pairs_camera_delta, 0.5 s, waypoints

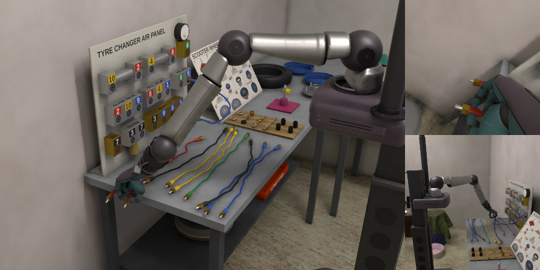R -230 210 1438, -5 92 38, -90 -20 39, 2, tips 17 34 106, 19 57 108, 7 45 63, -10 42 56, -22 42 51. Base. Camera 1616, 1 -89 -45

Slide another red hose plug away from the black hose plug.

position x=+1 y=+1 z=+0 rotation rx=+0.6 ry=+0.3 rz=-0.3 grip=-2 thumb thumb_x=+0 thumb_y=+2 thumb_z=-1 index index_x=+0 index_y=-2 index_z=-1 middle middle_x=+0 middle_y=+0 middle_z=+0 ring ring_x=+0 ring_y=+1 ring_z=-1 little little_x=+0 little_y=+0 little_z=+0 | base forward=+0 left=+0 turn_left=+0.0
